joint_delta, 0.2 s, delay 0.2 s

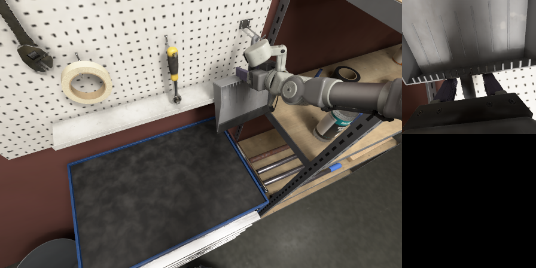R joints 17 63 48 91 -33 -14 -20, 704 270 1323, 65 65 -40, -71 71 0, 58. Torso joints 472. Camera 116 238 1766, 54 16 -83, 35 -93 5

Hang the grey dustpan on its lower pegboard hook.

R522478504538501488501501
